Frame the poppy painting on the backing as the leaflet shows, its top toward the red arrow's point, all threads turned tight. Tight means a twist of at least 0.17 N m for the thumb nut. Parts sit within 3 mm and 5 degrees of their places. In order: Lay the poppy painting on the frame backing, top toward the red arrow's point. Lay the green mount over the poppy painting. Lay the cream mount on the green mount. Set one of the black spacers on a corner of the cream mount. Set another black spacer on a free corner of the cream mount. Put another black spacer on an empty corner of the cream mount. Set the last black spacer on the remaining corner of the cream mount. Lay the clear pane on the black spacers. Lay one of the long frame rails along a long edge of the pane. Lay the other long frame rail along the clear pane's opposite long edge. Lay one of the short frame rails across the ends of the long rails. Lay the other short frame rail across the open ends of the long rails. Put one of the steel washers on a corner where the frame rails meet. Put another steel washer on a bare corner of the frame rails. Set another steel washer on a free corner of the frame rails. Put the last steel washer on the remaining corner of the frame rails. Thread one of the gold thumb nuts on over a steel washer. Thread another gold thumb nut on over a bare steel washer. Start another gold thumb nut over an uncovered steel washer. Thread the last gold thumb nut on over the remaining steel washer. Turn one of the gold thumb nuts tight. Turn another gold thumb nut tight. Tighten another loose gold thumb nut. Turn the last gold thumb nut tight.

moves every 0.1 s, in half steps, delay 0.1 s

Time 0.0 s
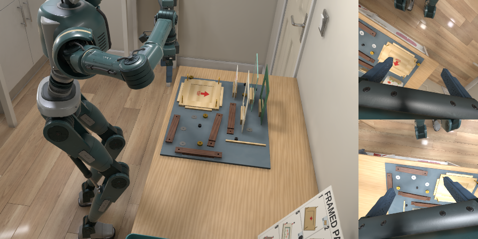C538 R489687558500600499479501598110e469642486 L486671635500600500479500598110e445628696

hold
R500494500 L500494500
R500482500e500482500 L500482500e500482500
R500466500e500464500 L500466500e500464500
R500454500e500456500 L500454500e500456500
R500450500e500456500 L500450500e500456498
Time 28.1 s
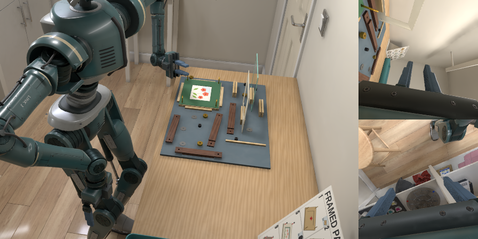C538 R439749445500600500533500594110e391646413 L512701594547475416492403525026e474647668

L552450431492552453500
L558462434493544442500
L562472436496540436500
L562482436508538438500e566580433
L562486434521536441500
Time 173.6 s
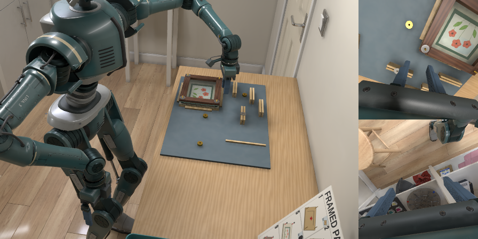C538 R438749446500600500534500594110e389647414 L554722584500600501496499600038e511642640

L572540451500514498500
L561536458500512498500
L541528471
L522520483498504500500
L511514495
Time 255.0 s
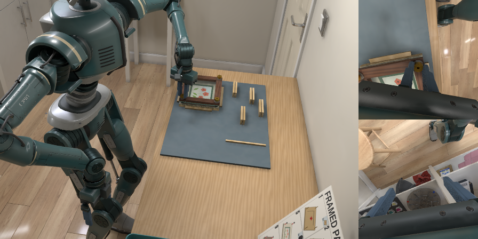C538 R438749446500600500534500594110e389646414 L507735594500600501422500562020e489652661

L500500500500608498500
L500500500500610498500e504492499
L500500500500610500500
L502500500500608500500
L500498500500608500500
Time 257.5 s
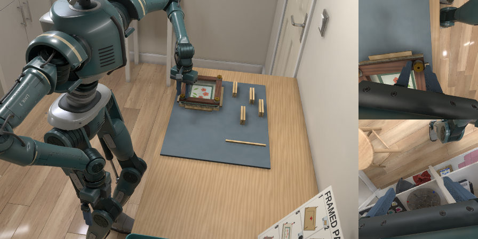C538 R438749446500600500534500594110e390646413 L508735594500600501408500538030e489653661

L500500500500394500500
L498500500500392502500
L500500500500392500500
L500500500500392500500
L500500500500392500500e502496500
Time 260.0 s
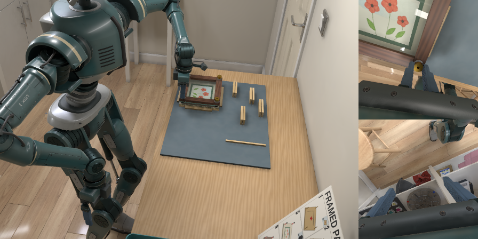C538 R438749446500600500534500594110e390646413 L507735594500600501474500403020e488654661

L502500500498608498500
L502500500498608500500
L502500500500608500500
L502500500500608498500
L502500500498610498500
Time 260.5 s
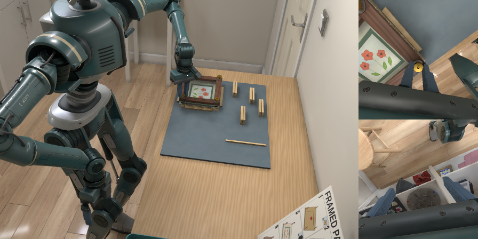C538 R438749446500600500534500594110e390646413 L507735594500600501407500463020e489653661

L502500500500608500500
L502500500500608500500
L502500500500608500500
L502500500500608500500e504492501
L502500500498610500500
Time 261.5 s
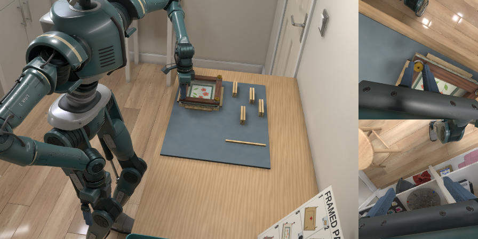C538 R438749446500600500534500594110e389646413 L508735594500600500486500599020e489652661

hold
hold
hold
L500500500500512500500
L500500500500524500500
L500500500500532500500
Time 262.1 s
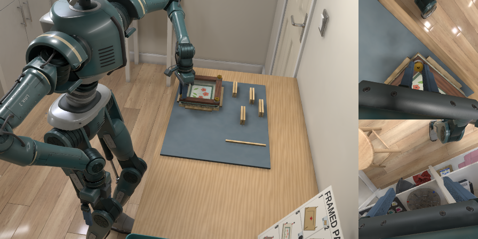C538 R438749446500600500534500594110e390646413 L507735594499600501466499594020e489652661

L500500500500532500500
L500500500500524500500
L500500500500518500500
L498500500500514500500
L498500500500512500500
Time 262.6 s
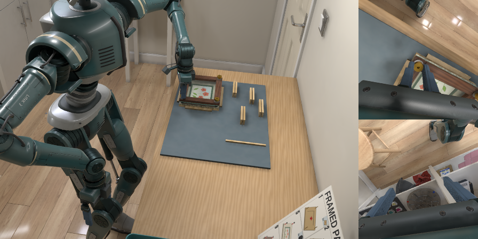C538 R438749446500600500534500594110e390646413 L508735594499600501488499599020e489652661

L500500500500512500500
L500500500500512500500
L500500500500512500500
L500500500500512500500
L500500500500512500500
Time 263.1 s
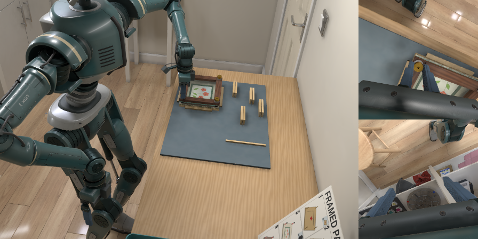C538 R438749446500600500534500594110e390646413 L507735594499600501498499600021e489652661

L500500500500512500500
L500500500500512500500
L500500500500510500500
L500500500500506500500
hold
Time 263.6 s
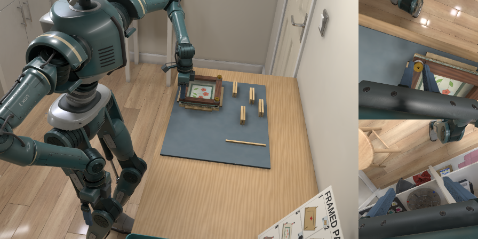C538 R438749446500600500534500594110e390646413 L507735594499600501507499600021e489652661

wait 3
L500502500
hold
hold
L500502500500512500500
L500502500498524500500
L500502500498530500500
L500502500500530500500
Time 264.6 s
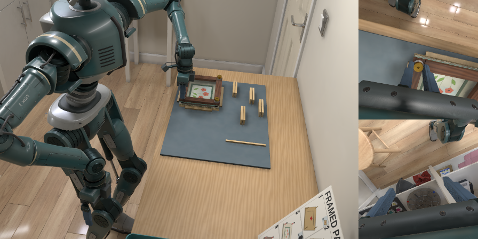C538 R438749446500600500534500594110e390646413 L507736594499600500516500599021e489652661

L500502500500528500500
L500502500500528500500
L500502500500528500500
L500502500500524500500
L500502500500514500500
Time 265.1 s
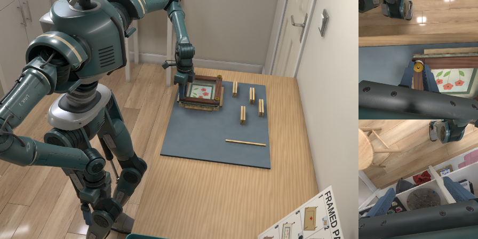C538 R438749446500600500534500594110e390646413 L507736594499600500543500591020e489652661

hold
hold
L500502500500514500500
L500502500500526500500
L500500500500532500500
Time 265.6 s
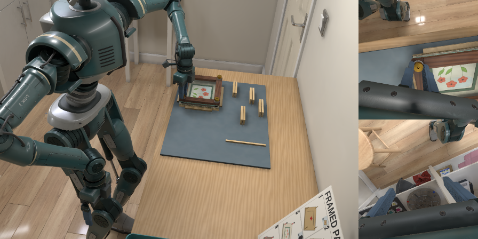C538 R438749446500600500534500594110e390646413 L507736594499600501551500586020e490652660

L500500500500532500500
L500500500500488500500
L500500500500474500500
hold
hold
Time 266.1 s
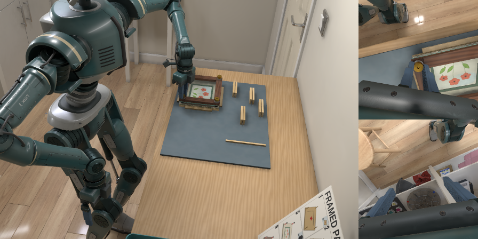C538 R438749446500600500534500594110e390646413 L507736594499600501556500583020e490652660

hold
L500500500500500500510
L500500500500500500509
hold
hold
L502492502500498500500
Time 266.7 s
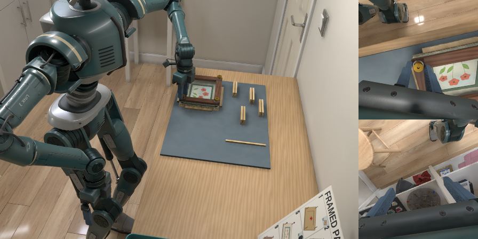C538 R438749446500600500534500594110e389646413 L507736594499600501556500583029e490652660

L502478504500490500500
L507472505500476500504
L511476511500462500500
L518484516500442500500
L525492523500420500500
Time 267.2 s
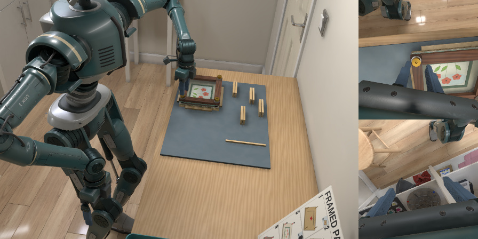C538 R438749446500600500534500594110e389646413 L509731595499600500541500591033e488650662

L528496527500410500500
L530498528502406500500
L530498527500404500500
L530498527500402500500
L528500529500404500500
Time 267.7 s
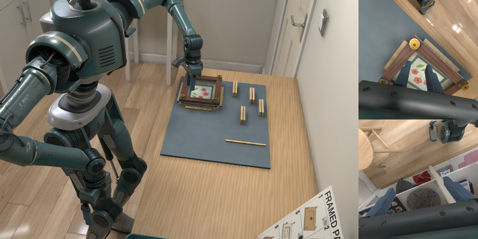C538 R438749446500600500534500594110e390646413 L517729603500600500458500591033e484647664

L530500528502404500500
L530498527502402500500
L530498527500402500500
L530498528500404500500
L530498528500402500500
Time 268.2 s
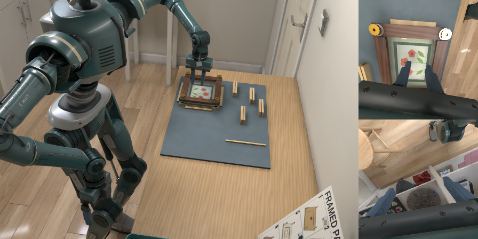C538 R438749446500600500534500594110e390646413 L524729610500600500402500521033e482646665

L530498527500404500500
L530500528502404500500
L530498528502404500500
L530498527500404500500
L528498527500402500500
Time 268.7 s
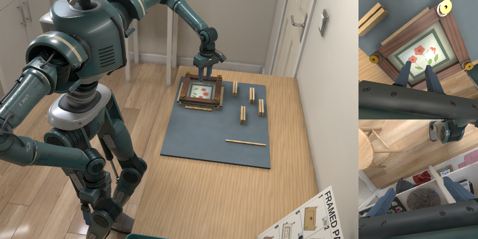C538 R438749446500600500534500594110e389646413 L533728618500600501424501435033e482646666

L528498527500404500500
L530498528500404500500
L530500527500404500500
L530498527500402500500e510498497
L530498528500402500500e510496497
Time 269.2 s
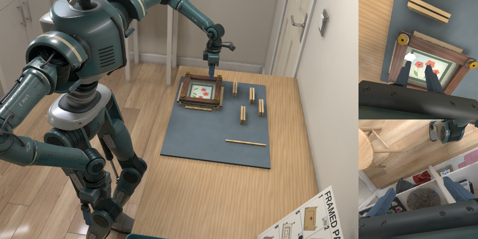C538 R438749446500600500534500594110e389646413 L541728626500600500507500400033e483646665

L530498528500404500500
L530500527500404500500
L527498525500410500500
L525498525500416500500
L521504520500434500500
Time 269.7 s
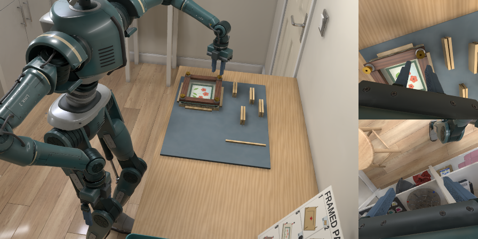C538 R438749446500600500534500594110e390646413 L549727634500600500583500445033e485647664

L511516511500462502500
L504520503500484502500
L500516500
L500508500
L500504500
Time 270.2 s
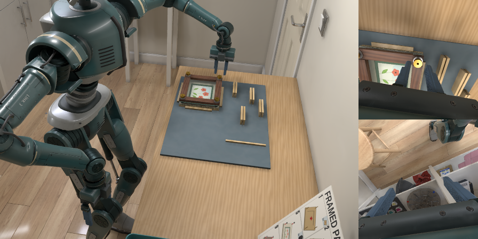C538 R438749446500600500534500594110e390646413 L552731636500600500597500476033e487648663

hold
hold
hold
L500508500502500498500
L498518502
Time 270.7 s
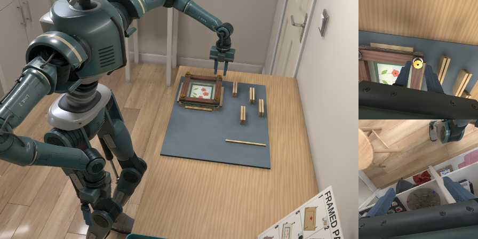C538 R438749446500600500534500594110e390646413 L552731637500600500597500476033e487649662

L498520500
L500516502
L500512500
L500508500
hold
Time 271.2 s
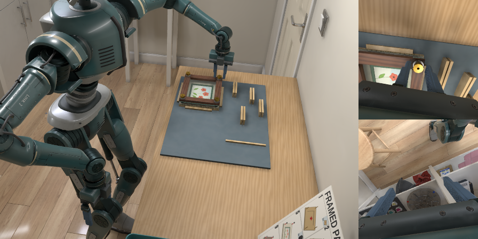C538 R438749446500600500534500594110e390646413 L551736637501600501597500475033e488650662

hold
hold
L500500500502542500481
L500500500502586500500
L500500500500602500500
L500500500500602500500
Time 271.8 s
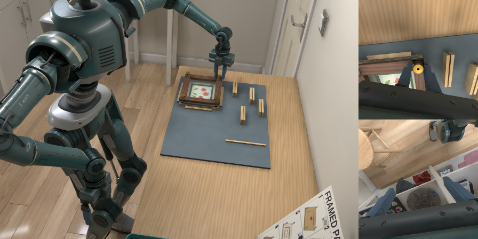C538 R438749446500600500534500594110e390646413 L551736637501600501584500446022e488650662

L500500500500602500500
L500500500502600500500
L500500500502602500500
L500500500500602500490e502496500
L500500500500602500500
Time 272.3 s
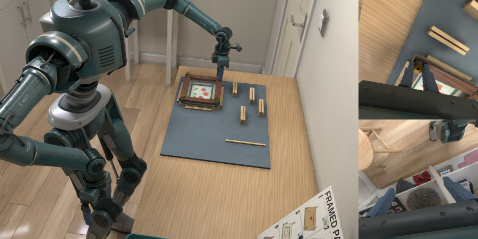C538 R438749446500600500534500594110e390646413 L551736637501600501502501400020e488650662

L500498500502602500500
L500498502502600500500
L500498502502604500500
L500498502502602500500
L500498500502602500500
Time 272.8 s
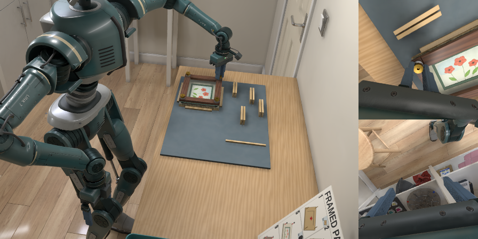C538 R438749446500600500534500594110e389646413 L551736637501600501419501442020e488650662

L500498500502602500500
L500498500500602500500
L500498500500602500500e502494500
L500498500502602500500
L500498500502602500500
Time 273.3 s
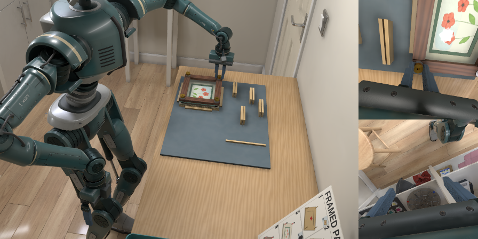C538 R438749446500600500534500594110e389646413 L551736637501600501406500535020e488650662

L500498500502602500500
L500498500500604500500
L500498502500602500500
L500498500502602500500
L500498500502588500510
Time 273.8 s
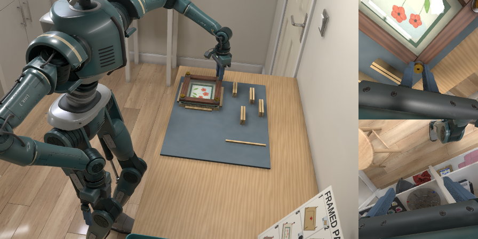C538 R438749446500600500534500594110e390646413 L551736637501600501476499597020e488650662

L500498500500514500500
L500500500500432500500
L500502500500398500500
L500500500500392500500
L500500500500392500500e502494500
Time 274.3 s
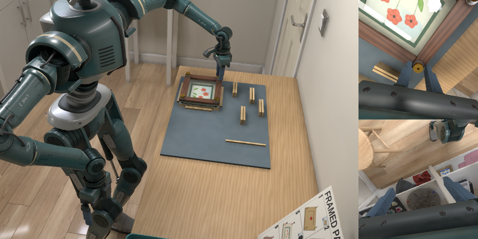C538 R438749446500600500534500594110e390646413 L551736637501600501467499594030e488650662

L500500500500390500500
L500500500498390500500
L498502500498392500500
L500500500500390500500
L500498500500392500500
